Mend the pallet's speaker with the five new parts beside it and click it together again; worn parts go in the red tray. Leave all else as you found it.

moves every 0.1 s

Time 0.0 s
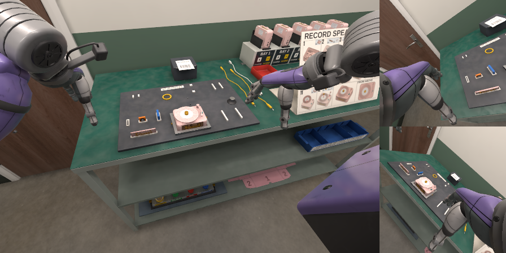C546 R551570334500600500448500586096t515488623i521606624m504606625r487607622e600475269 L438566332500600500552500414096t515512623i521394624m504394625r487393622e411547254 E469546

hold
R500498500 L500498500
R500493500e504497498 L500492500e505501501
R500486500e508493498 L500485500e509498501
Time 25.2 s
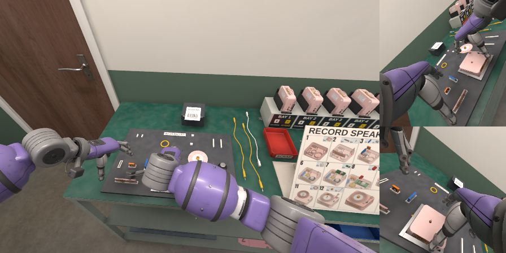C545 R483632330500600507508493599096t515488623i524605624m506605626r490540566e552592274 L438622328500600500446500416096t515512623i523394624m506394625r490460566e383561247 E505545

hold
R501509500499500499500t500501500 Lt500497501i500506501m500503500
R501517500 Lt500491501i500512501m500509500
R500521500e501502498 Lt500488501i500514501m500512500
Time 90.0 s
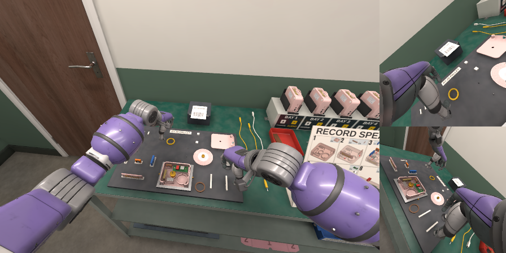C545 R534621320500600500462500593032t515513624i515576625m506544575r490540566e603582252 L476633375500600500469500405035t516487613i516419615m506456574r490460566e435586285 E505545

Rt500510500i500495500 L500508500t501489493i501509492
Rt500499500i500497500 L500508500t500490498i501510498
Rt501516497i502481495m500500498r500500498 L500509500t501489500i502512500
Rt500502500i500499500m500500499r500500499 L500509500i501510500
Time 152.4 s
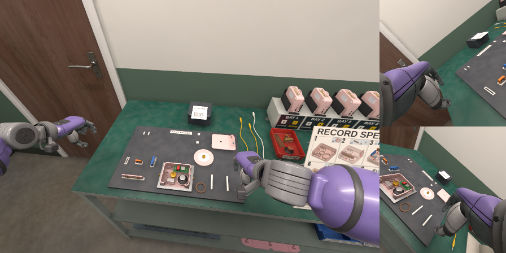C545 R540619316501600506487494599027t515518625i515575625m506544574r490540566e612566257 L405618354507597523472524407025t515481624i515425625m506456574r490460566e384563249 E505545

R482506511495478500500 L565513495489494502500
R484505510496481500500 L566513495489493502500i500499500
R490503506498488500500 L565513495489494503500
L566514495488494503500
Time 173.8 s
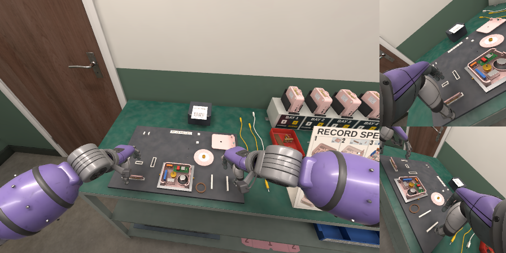C545 R534621319500600501462500592027t515518625i515575625m506544574r490540566e610565262 L449632330500600501489501401082t515502624i524408625m506403625r490460566e397583248 E505545

L500504500t500487500i500512500m500512500
L500504500t500487500i500512500m500512500
L500504500t500486500i500512500m500512500
L500504500t500487500i500512500m500512500
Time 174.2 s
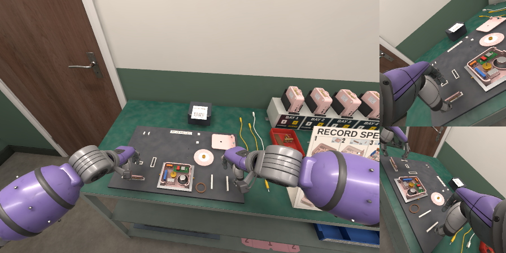C545 R534621319500600501462500592027t515518625i515575625m506544574r490540566e610565262 L449634330500600501489501401049t515485624i524423625m506419625r490460566e398583247 E505545

L500504500t500490500i500512500m500512500
L500504500t500491500i500512500m500512500
L499505500t500491500i500505500m500512500
L499505500t500491500i500504500m500505500
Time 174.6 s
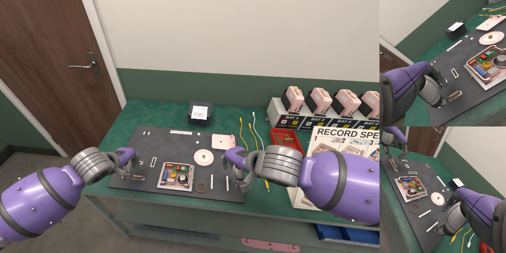C545 R534621319500600501462500592027t515518625i515575625m506544574r490540566e610565262 L448636330500600501489501401024t515473624i524435626m506434625r490460566e398584247 E505545

L500505500t500497500m500505500
L501504500499500499500t500499500i500501500m500501500
L500504500t500497499i500503499m500503499r500500499
L500504500500500500500t500498500i500501500m500502500r500501500
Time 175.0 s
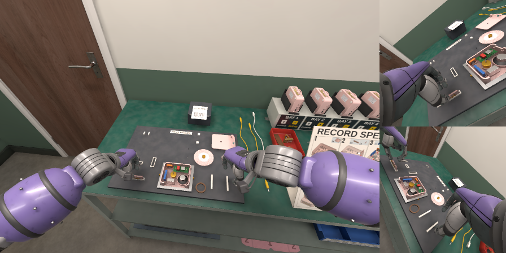C545 R534621319500600501462500592027t515518625i515575625m506544574r490540566e610565262 L448637330501600500489500401017t515469624i524438625m506437625r490460566e398584247 E505545

L500504500t500497499i500502499m500502499r500500499
L500504500t500492498i499504499m500504499r500500498
L499504500t499500500i500499500m500500501r500499500
L500504500t500502501m500499501r500500501
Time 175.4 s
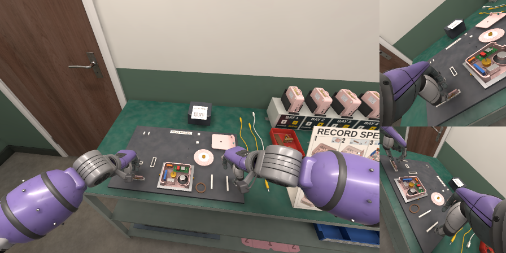C545 R534621319500600501462500592027t515518625i515575625m506544574r490540566e610565262 L448639330500600500489500401010t515465623i523440624m506440625r490460565e399585247 E505545

L500503500
L500503500m500499500
L500503500t500501500
L500503500
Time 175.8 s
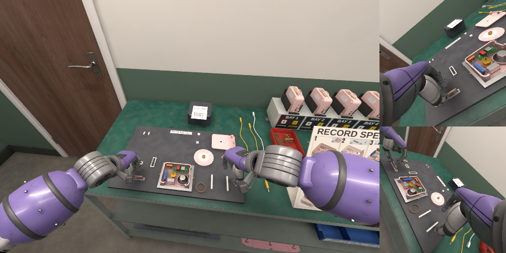C545 R534621319500600501462500592027t515518625i515575625m506544574r490540566e611565262 L448640330500600500489500401016t515468624i524438625m506438625r490460566e399585246 E505545

L500503500
L500503500
L500503499
hold
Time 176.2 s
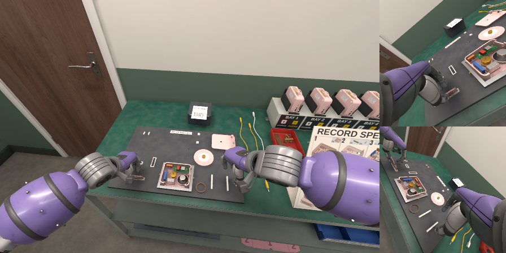C545 R534621319500600501462500592027t515518625i515575625m506544574r490540566e610565262 L448642330500600500489500401016t515469624i524438625m506438625r490460566e400586246 E505545

L500501500
hold
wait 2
L500503500
L500507499
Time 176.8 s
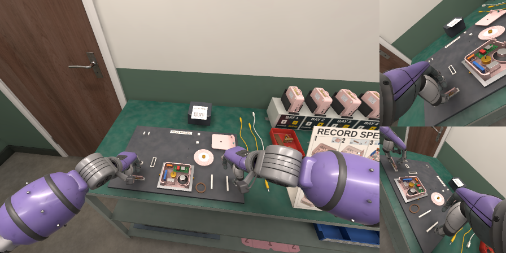C545 R534621319500600501462500592027t515518625i515575625m506544574r490540566e610565262 L448642330500600500489500401016t515469624i524438625m506438625r490460566e400586246 E505545

L500509499
L500508500
L500505500
hold
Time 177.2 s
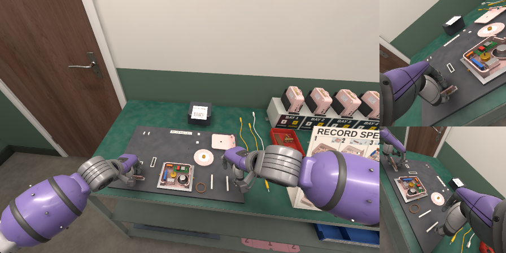C545 R534621319500600501462500592027t515518625i515575625m506544574r490540566e610565262 L448645330500600500489500401016t515469624i524438625m506438625r490460566e401587246 E505545

L500500500
hold
Lt500498500i500502500m500503500
Lt500496500i500504500m500505500
Lt500496500m500505500
Lt500496500i500504500m500505500
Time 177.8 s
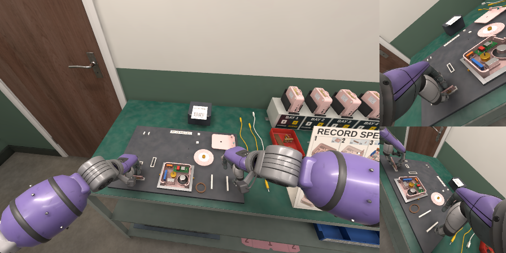C545 R534621319500600501462500592027t515518625i515575625m506544574r490540566e610565262 L448645330500600500489500401009t515466624i524441625m506442625r490460566e401587246 E505545

Lt500496500i500504500m500505500
Lt500496500i500504500m500506500
Lt500496500i500504500
Lt500501500i500505500m500501499
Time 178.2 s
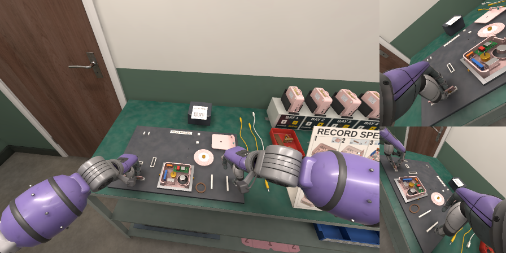C545 R534621319500600501462500592027t515518625i515575625m506544574r490540566e610565262 L448645330500600500489500401002t515463624i524445625m506447626r490460566e401587246 E505545

Lt500497499i500501500m500503498
Lt501490496i499502498m499506497r500500498
Lt501483494i498504497m499508496r500500497
Lt502482493i498506497m499509496r500500497
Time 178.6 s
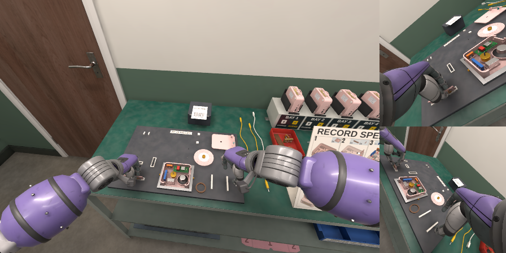C545 R534621319500600501462500592027t515518625i515575625m506544574r490540566e610565262 L448645330500600500489500401000t515461624i523447624m506447625r490460564e401587246 E505545

Lt502484494r500500497
L500498500r500500497
L500496500m499510495r500500497
L500493500r500499497
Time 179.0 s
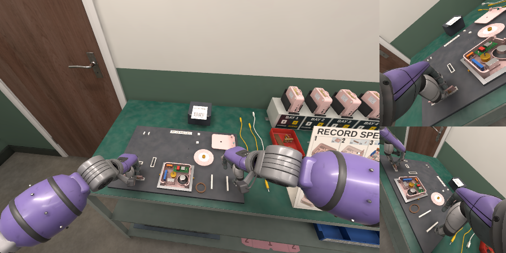C545 R534621319500600501462500592027t515518625i515575625m506544574r490540566e611565262 L448645330500600500489500401000t515460624i523447624m506447626r490460561e401587246 E505545

L501489500
L502479499r500499498
L508470498
L528477494m499508496r500499498
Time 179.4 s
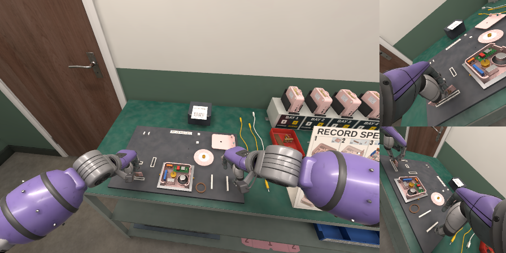C545 R534621319500600501462500592027t515518625i515575625m506544574r490540566e611565262 L449638330500600500489500401000t515461624i523447625m506448625r490459558e399585247 E505545

L550490490
L565498488e539529514
L565499488
L560500489
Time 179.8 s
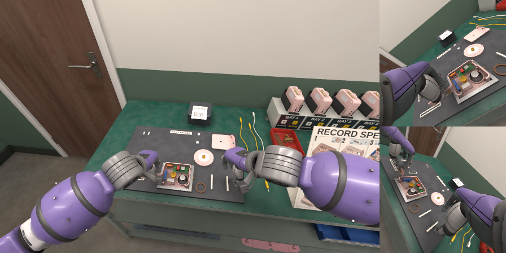C545 R534621319500600500462500592027t515518625i515575625m506544574r490540566e610565262 L472634325500600500489500401000t515461624i523447625m505448625r490458556e412595252 E505545

L552501489
L539505492
L525509495t500485495r500499500
L512507498
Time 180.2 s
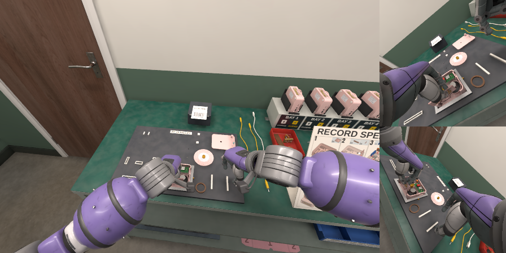C545 R534621319500600501462500592027t515518625i515575625m506544574r490540566e610565262 L489635322500600500489500401000t515460624i523447625m505448625r490457556e426601254 E505545

hold
hold
L500501499500501500500
L500501499502505500500
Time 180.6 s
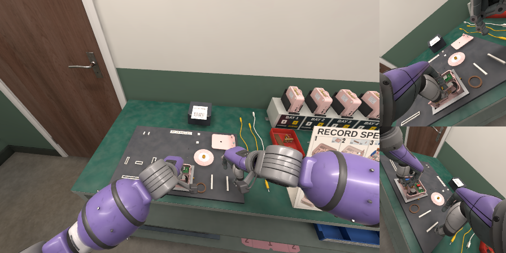C545 R534621319500600501462499592027t515518625i515575625m506544574r490540566e611565262 L490636322500600500488500401000t515460624i523447625m505448626r490457556e427601253 E505545

L501502500505509501500
L500503500504507501500
L500505500
L500504499
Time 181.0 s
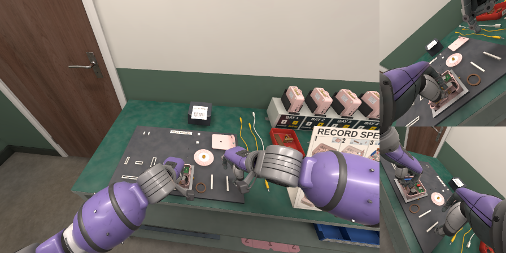C545 R534621319500600501462500592027t515518625i515575625m506544574r490540566e611565262 L490638322499600505480504402000t515460624i523447625m505448626r490457556e424601253 E505545

L500503498
L500502498
L500503499
L500504500
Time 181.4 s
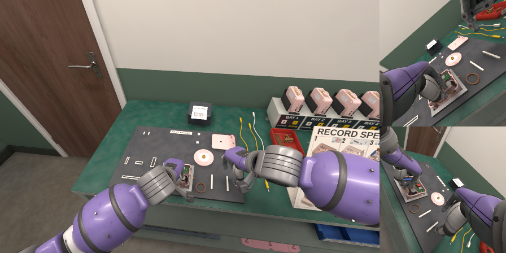C545 R534621319500600501462500592027t515518625i515575625m506544574r490540566e611564262 L490639322499600505480504402000t515460624i523447625m505448626r490457556e424601252 E505545

L500505500
L500505500
L500506500
L500506500
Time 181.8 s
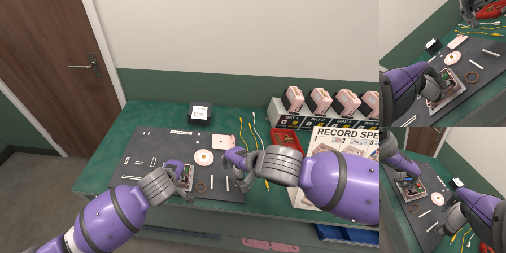C545 R534621319500600501462500592027t515518625i515575625m506544574r490540566e611565262 L490641322499600505480504402000t515460624i523447625m505448626r490457556e424601251 E505545

L500506500
L500506500
L500505500
L500504500
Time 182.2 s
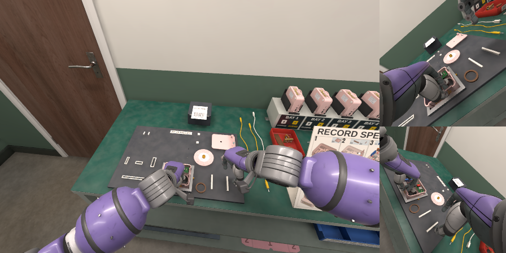C545 R534621319500600501462500592027t515518625i515575625m506544574r490540566e611565262 L490643322499600505480504402000t515460624i523447625m505448626r490457556e425601251 E505545

L500504500
hold
Lt500485494
hold
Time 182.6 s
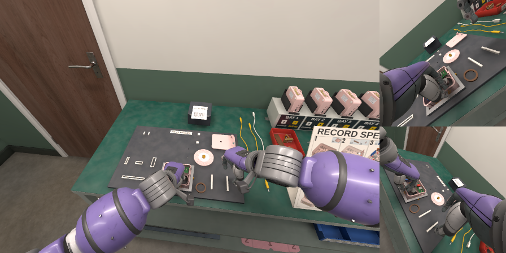C545 R534621319500600501462500592027t515518625i515575625m506544574r490540566e611564262 L490644322499600505480504402000t515460624i523447625m505448626r490457556e425601251 E505545

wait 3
Ri500501501m500500501
Rt500494501i501508502m499500510
Rt500483501i504518501m498508530
Rt500475499i507524499m499535545
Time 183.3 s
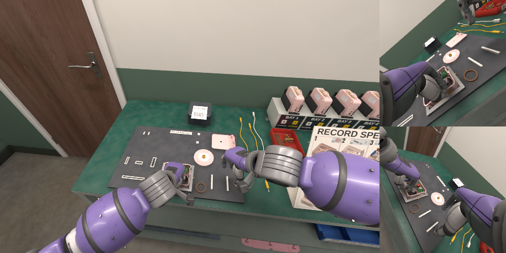C545 R534621319500600501462500592039t515511626i517585627m506544588r490540566e611565262 L490644322499600505480504402000t515460624i523447625m505448626r490457556e425601251 E505545

Rt500477498i506520498m500556538
Ri505512498m502546518
Rm502530503
hold
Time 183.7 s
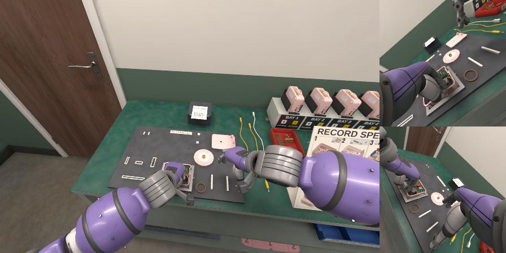C545 R534621319500600501462500592096t515489623i523605625m506598626r490540566e611565262 L490644322499600505480504402000t515460624i523447625m505448626r490457556e425601251 E505545

Rt500499500
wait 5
Lt499485494
hold
hold
hold
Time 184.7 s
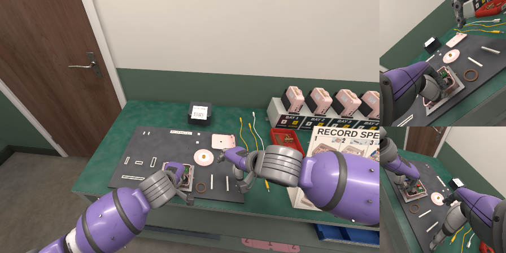C545 R534621319500600501462500592096t515488623i524606624m506606626r490540566e611565262 L490644322499600505480504402000t514460624i523447625m505448626r490457556e425601251 E505545

hold
R502504516500504500500t500501501i500499501m500498500 Lt499492497i499503499m500505498
R505508534500509500500e488503516 Lt500499500i500501500m500501500
R506512550500513500500 Lt500501500i500499500m500499500
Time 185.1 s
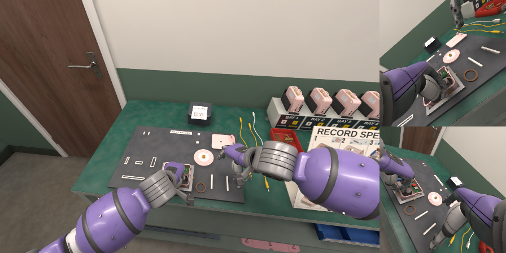C545 R535623326500600500467500595096t515489623i524604625m506605626r490540566e608565265 L490644322499600505481504402000t514461624i523446625m506448626r490457556e425601251 E505545

R508513559501515500500 Lt500501500i500499500m500498500
R508515565501516500500 Lt500502500i500498500
R509515566501516500500 Lt500502500i500497500m500497500
R508515566501517500500e461505531 Lt500504500i500494500m500494500r500501503
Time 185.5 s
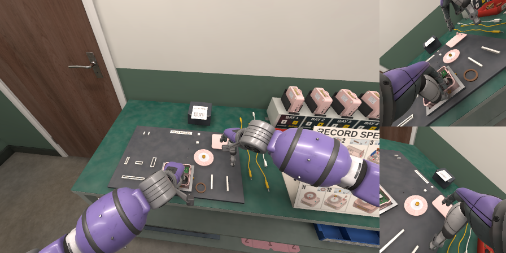C545 R538629351500600500488500599096t515489623i524603625m506605626r490540566e596569275 L490644322499600505480504402004t515463624i523445625m506445626r490457556e425601251 E505545

R509516565501517500500e457502532 Li501492500m500494499r500502506
R508518559502515500500 L500498501i501491501r500503507
R506523546501512500500 L499493501i501491502m501499500r500501505
R504526528501507499500 L497479502500501500500i501490502r500501504e493495508
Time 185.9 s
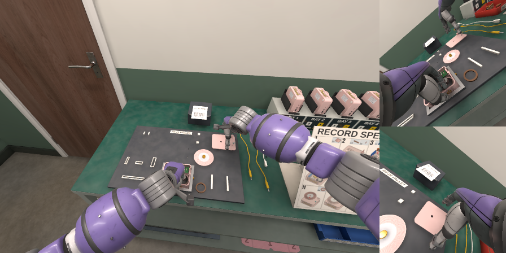C545 R541636374499600500509500600096t515489623i524603625m506605626r490540566e579570287 L490643321499600505480504402012t514466624i523440624m506439625r490460563e425601251 E505545

R502526511 L490468503500502500500i501492502e486490511
R501518502 L469468507499508500500i500501501
L448474512498514500500i500505500
L433479515497517500500i500506499
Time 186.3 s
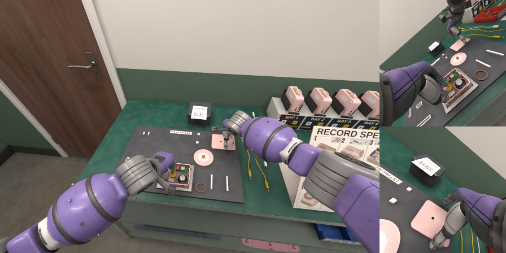C545 R542643377500600501511499599096t515489623i524603625m506605626r490540566e572572288 L482632323499600504473504404015t515467624i524435626m507440626r490460566e411593254 E505545

L432481516497517500500
L438483515498516500500
L445484513498515499500
L455487510498512499500
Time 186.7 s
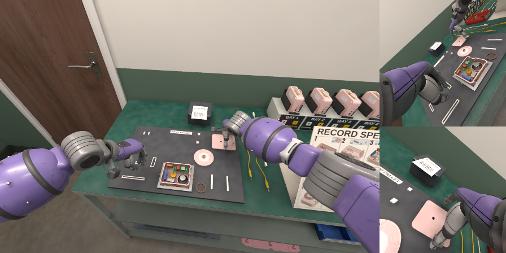C545 R542644377500600501511499599096t515489623i524603625m506605626r490540566e572572288 L453624330500600500449500414012t515467624i524439625m507440626r490460566e390572254 E505545

L467490508499508500500
L482495504499504500500
hold
hold
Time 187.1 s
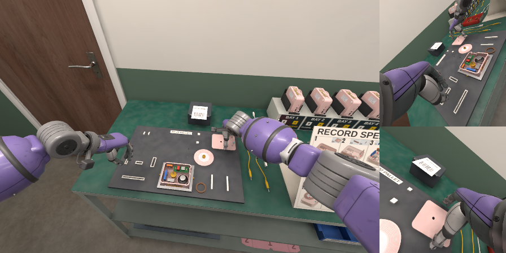C545 R542644377500600501511499599096t515489623i524603625m506605626r490540566e572572288 L444621332500600500442500418012t515467624i524439625m507440626r490460566e386564253 E505545

hold
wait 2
L501501499
hold
hold
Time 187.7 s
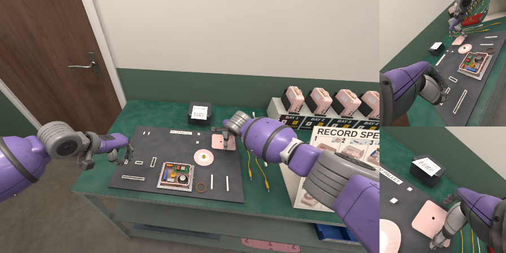C545 R542643377500600501511499599096t515489623i524603625m506605626r490540566e572572288 L444621332500600499443500418012t515467624i524439625m507440626r490460566e386564253 E505545

hold
R499505500
R499510500501500500500
R499513499
R501511500
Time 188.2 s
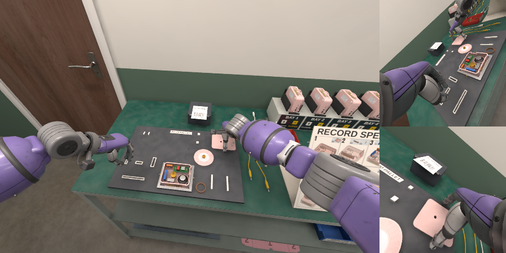C545 R541646377500600502511498599096t515489623i524603625m506605626r490540566e571574288 L444621332500600499443499418012t515467624i524439625m507440626r490460566e386564253 E505545

hold
R500502500
hold
hold
Rt500507501i500499500m500498499
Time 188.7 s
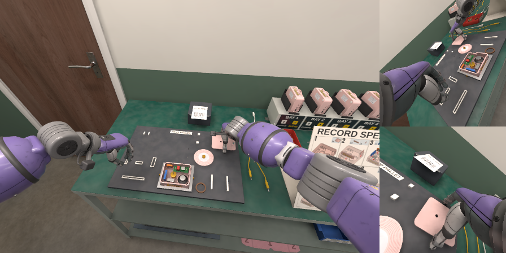C545 R542648377500600502511498599096t515490623i524603625m506604626r490540566e570574288 L444621332500600499443500418012t515467624i524439625m507440626r490460566e386564253 E505545

Rt500510501i500496500m500496499
Ri500498500m500495500
Rt500502501i500504499m500494501
Ri500506498m500494500
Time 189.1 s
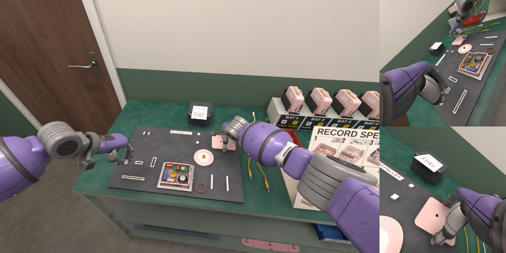C545 R541648377500600502511498599088t515496624i524599626m506599625r490540566e570574288 L444621332500600499443500418012t515467624i524439625m507440626r490460566e386564253 E505545

Rm500495500
Rt500509501i500501500m500498500
Rt500522501i500494501m500493500r500500498
Rt501534500i500488503m500486500r500500497
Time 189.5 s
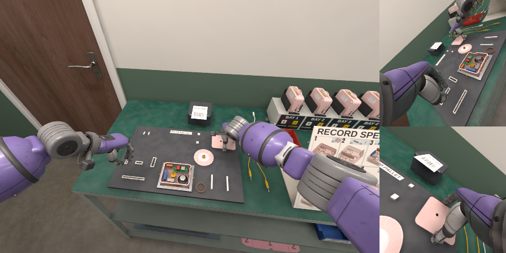C545 R542648377500600502511498599085t516500625i523600626m506599625r490540565e570574288 L444621332500600499443500418012t515467624i524439625m507440626r490460566e386564253 E505545

Rt501533499i499486503m500481500r500500497
Rt500532498i499485503m500480499r500500497
Rr500500497
Rr500500497
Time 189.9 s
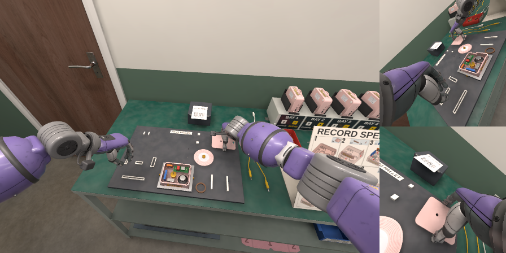C545 R541648377500600502511498599084t515500625i523599626m506598625r490540561e570574288 L444621332500600499443500418012t515467624i524439625m507440626r490460566e386564253 E505545

Rt501532498i499486502r500501497
hold
R500499500r500501498
R500497500
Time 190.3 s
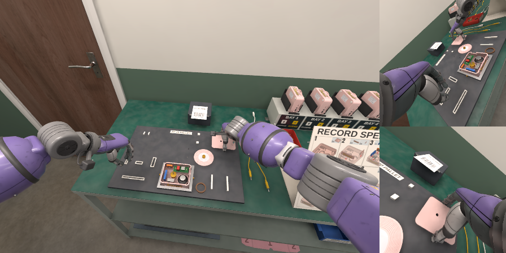C545 R542648377500600502511498599084t515500625i523599626m506598625r490541558e570574288 L444621332500600499443499418012t515467624i524439625m507440626r490460566e386564253 E505545

R500494500r500501498
R500491500
R501487500
R499483500
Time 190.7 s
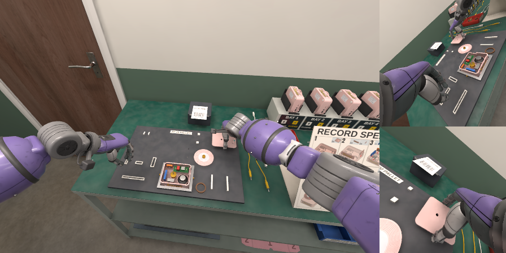C545 R542644377501600502511498599084t515500625i523599626m506598625r490542556e572573287 L444621332500600499443500418012t515467624i524439625m507440626r490460566e386564253 E505545

R494476496
R487472490
R474481478e512499496
R461493467e504506495
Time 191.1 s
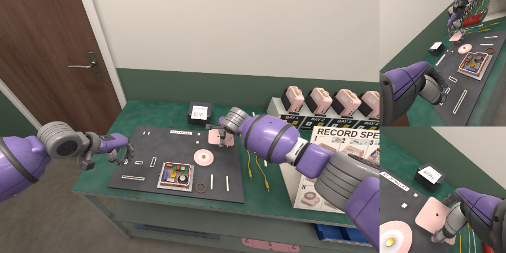C545 R534635370500600502511498599084t515500625i523599626m506598625r490542556e577572286 L444621331500600499443499418012t515467624i524439625m507440626r490460566e386564253 E505545

R453500461e497511494
R451499460e491512494
R452500460e487513495
R453500461e483513496
